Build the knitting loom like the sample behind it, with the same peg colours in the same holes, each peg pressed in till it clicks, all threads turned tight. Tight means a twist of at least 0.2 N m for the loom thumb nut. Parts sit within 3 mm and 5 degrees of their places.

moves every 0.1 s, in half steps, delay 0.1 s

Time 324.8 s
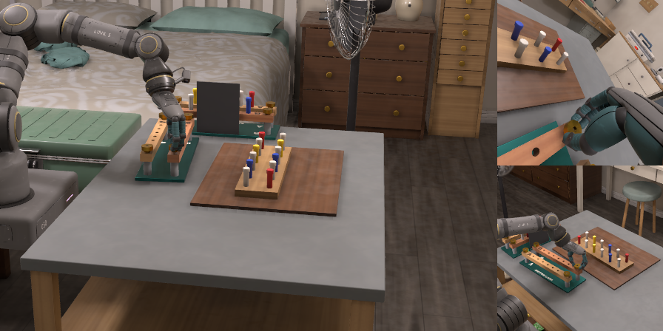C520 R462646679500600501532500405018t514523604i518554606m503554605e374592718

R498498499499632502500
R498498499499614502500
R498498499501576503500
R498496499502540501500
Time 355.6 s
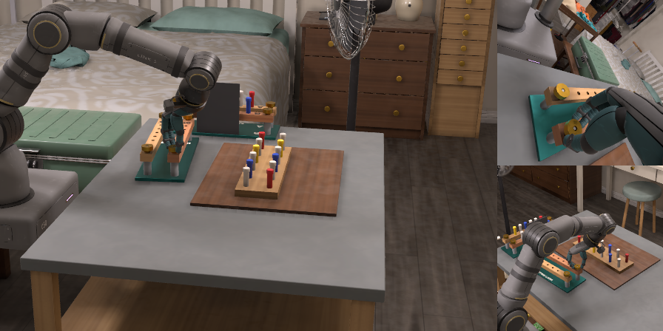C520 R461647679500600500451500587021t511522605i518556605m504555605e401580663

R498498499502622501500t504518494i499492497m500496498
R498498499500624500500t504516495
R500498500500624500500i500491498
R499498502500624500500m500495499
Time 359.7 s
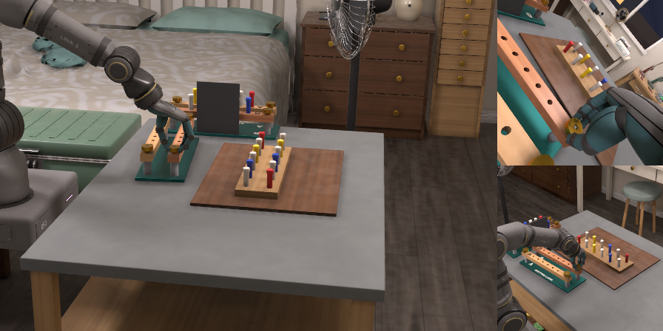C520 R461647679500600500599500511016t509526604i516555605m503553604e363570673

R500500500500546500500i499480492
R502500501500546500500t510527488i496482493m500492497
R502500501500548500500t511530486i495481492e501504534
R500500500500548500500t513530486m500491496
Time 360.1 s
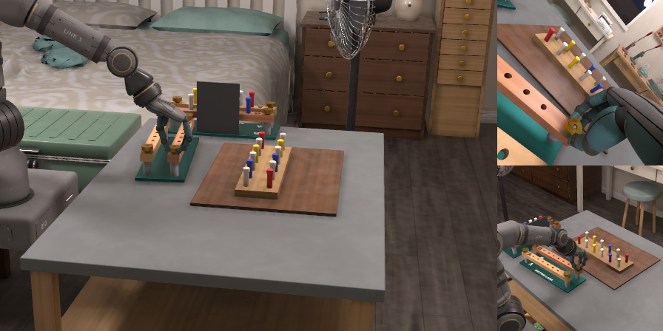C520 R461647679500600500599500485014t507527603i520554605m504553605e363570677

R501498498500548500500t514530486
R501500498502548501500t515530485
R501498498502546501500
R500498500500538500500
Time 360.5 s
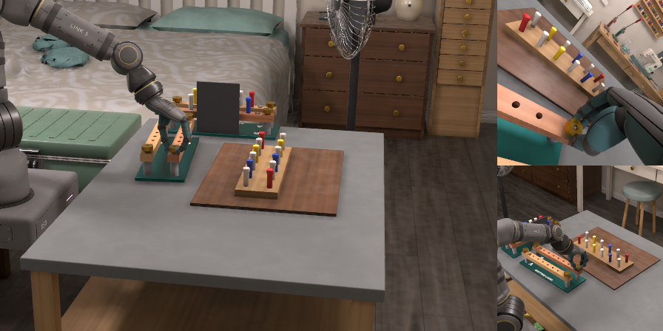C520 R461647679500600500592500460015t506526603i517554605m503553604e364571682

R500498500500528500500t516531485
R500498500500520500500
R501500498500500500500
Rt517531485
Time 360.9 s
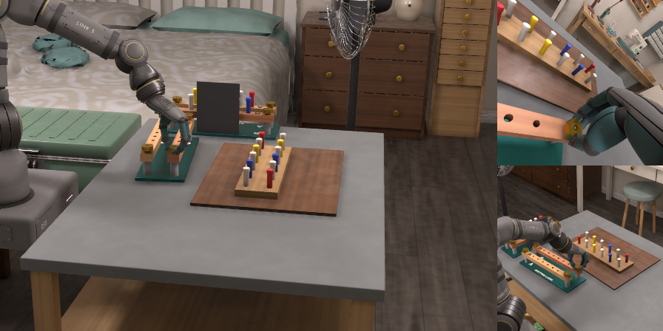C520 R461647679500600500583500445015t506526603i517554605m503553604e365571684

hold
Rt518531484
hold
Rt515529486i500482493m500493497
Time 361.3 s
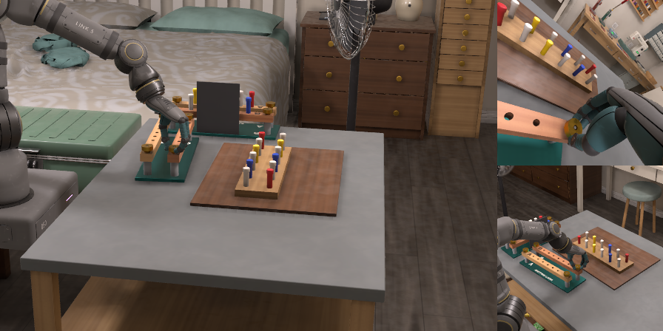C520 R461647679500600500585500447015t508526604i516554605m503553604e365571684

Rt508514496i500491497m500497499
R500498500t499500500i500501500m500501500
Rt500499500
Rt501498500i499502500m500502500
Rt502498500i499502500m500502500
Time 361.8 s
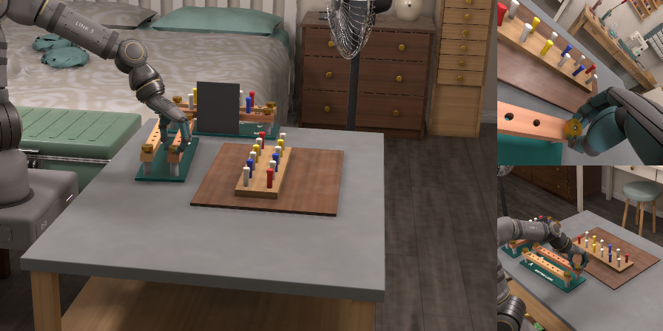C520 R461647679500600500585500447019t506524604i517557605m503555605e365571684

Rt501496500i500503500m500504500
R501500498t503491500i501508500m500508500
Rt504493500m501506500
Rt504496500i501504500
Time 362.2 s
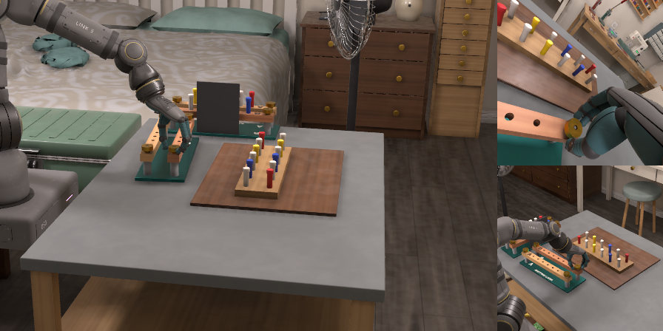C520 R461647679500600500585500447030t508518604i517562605m503560605e365571684

Rt503499500i501499500
R501498498
R501496498t501500501
R501488498t501500501
R501478498
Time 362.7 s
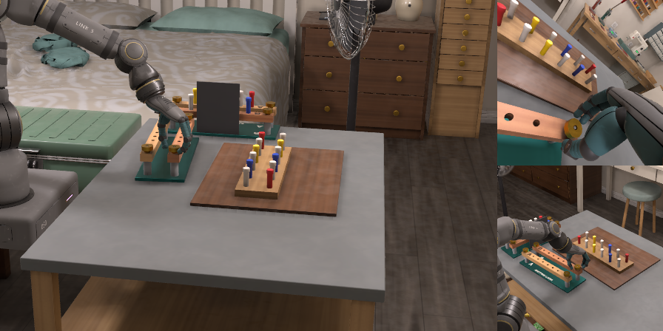C520 R461647679500600500585500447034t512516604i518563605m504562605e365571684

R501478498
R501484498
hold
hold
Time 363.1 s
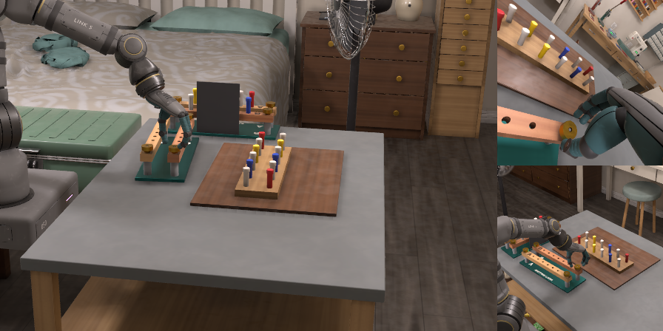C520 R461644679500600500585500447034t512516605i518563605m504562605e364571684

hold
R516492503500498500500t500502500i500499500
R535484510500496500500t501505499i500497500m500499500
R555486516501492503500t502521494i499487497m500494498
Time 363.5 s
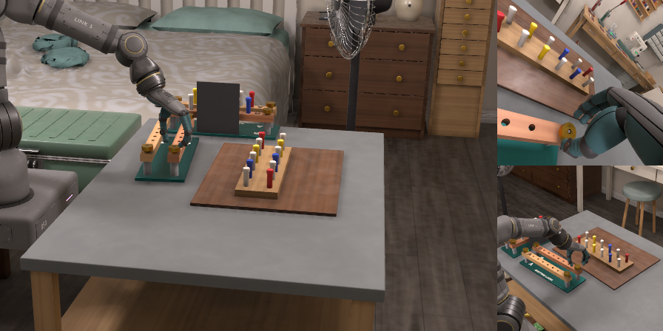C520 R462643680500600500585500447033t512517605i518562605m504562605e364571684

R570486521502490501500t500502500i500499500m500499501e597498367
R583488525503488499500t501517495i500489497m500494499
R603490531502486496500t499491502i500505501m500501501
R620498537502484496500i500504501
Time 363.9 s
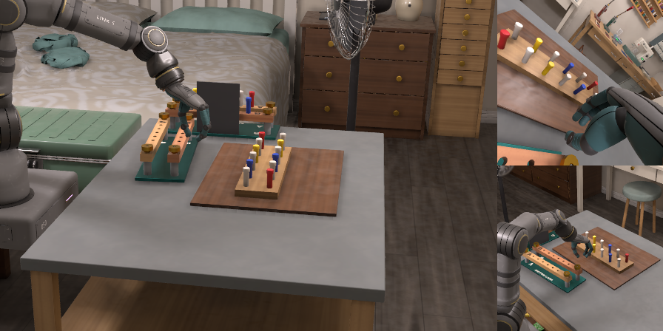C520 R473640683499600501588501452013t513530602i518554604m504558604e377570667

R628504538499482497500
R627508540499482497500
R612510535498484499500
R592514530500486500500
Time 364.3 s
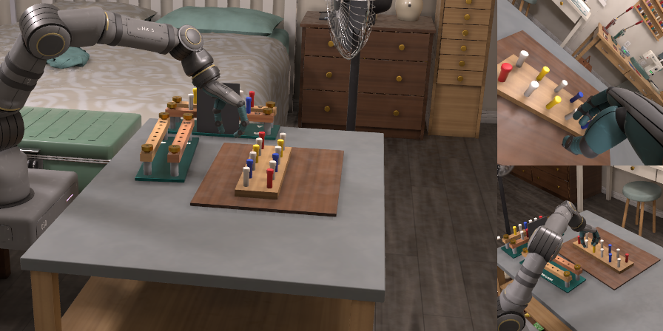C520 R494640690500600501592500461027t512520604i518560605m504560605e400581656

R568516520501490498500
R545518513501492498500e539536506
R526516506
R512512503501496498500
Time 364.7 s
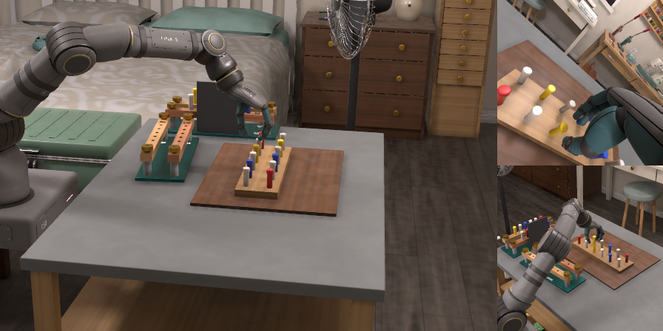C520 R505643693500600501594501466028t512519604i518560605m504560605e412590658

R504508500
hold
hold
hold
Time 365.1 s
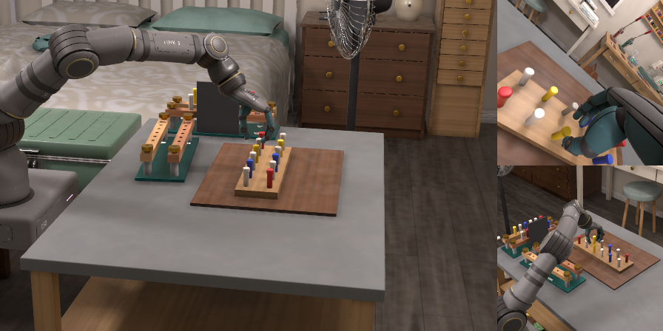C520 R506645694500600501594500467028t512519604i518560605m504560605e414591658

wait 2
R500500500
R500510500t500504500i500495500m500496500
R500524500
R500536500t500504500i500495500m500496500
R500540500t500503500i500495500m500496500
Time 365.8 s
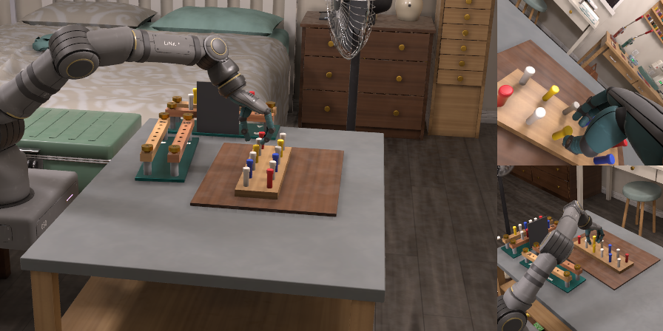C520 R506646694500600501594500467023t513522604i518556605m504557605e414591658

R500534500t500503500i500495500m500496500
R501526498t500503500i500495500m500496500
Rt500503500i500495500m500496500
R501506498t500503500i500495500m500496500
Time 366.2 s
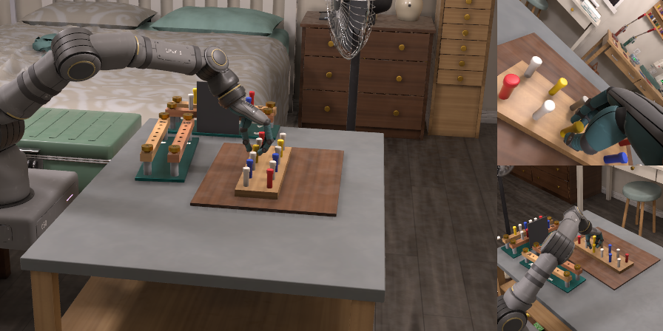C520 R506652694500600501594500467014t513525604i518551605m504553605e415592658

Rt500503500i500495500m500496500
Rt500504500i500494500m500495500
Rt500499500i500499499m500495500
Ri500500499m500497500
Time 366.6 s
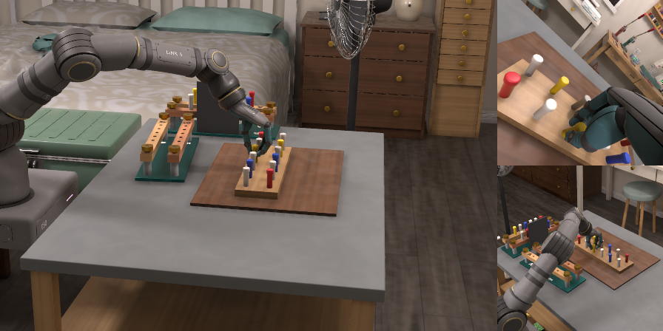C520 R506653694500600501594500467007t513528604i518546606m504548605e415593658

Rt500505499i500496498m500500499
Rt501511497i499493498m500500499
Rt501510497
Rt501507498m500498499
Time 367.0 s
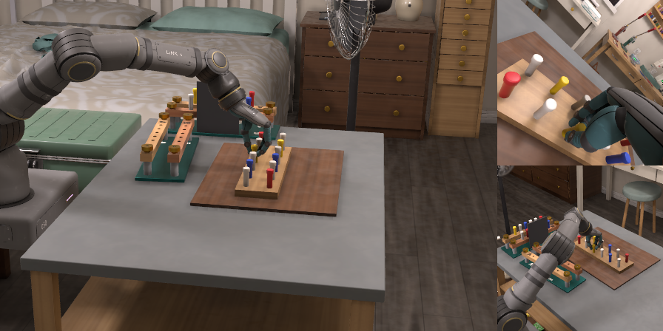C520 R506653694500600501594500467005t513528604i518545605m504547605e415593658

R498496499i500494498
R498486499e501490498
R498472499e501476498
R501456498e501460498
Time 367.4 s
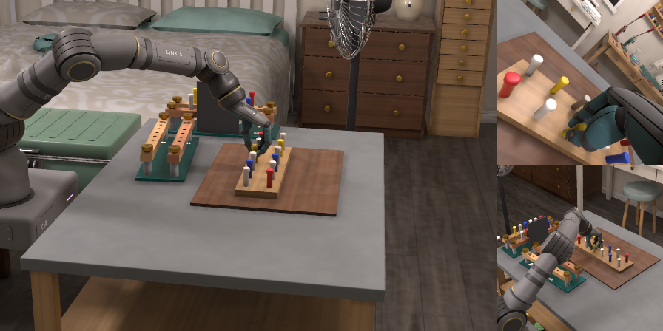C520 R506653694500600501594500467004t513529604i518544605m504548605e415592658

R501442498e500450500
R501436498e499444502
R500438500e499444502
R500442500e500446500
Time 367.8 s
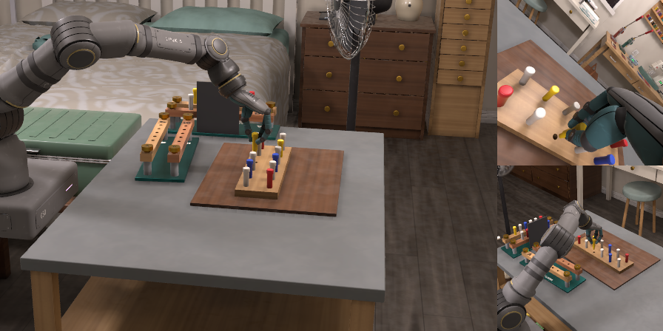C520 R506644694500600501594500467004t513529604i518543605m504548605e415585658

R500444500e500446500
R499444497e500446500
R499444497e500446500
R499446497e500446500
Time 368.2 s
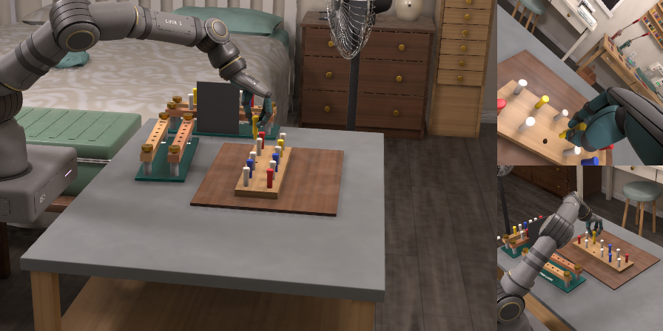C520 R506635694500600501594500467004t513529604i518543605m504548605e415576658

R500446500e502448501
R500450500e502448501
R500448500e502448501
R501448498e500446500
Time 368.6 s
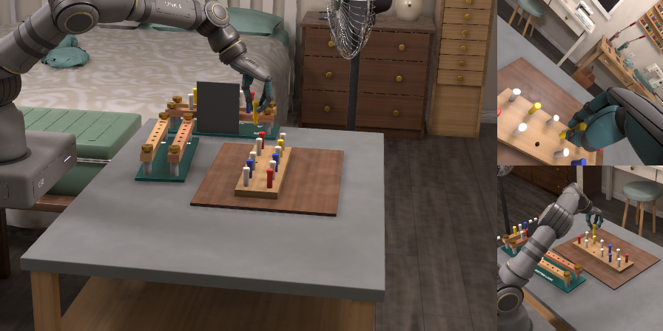C520 R506626694500600501594500467004t513529604i518543605m504548605e415567658

R499448497e500446500
R499454497e503448499
R498466499e503458499
hold
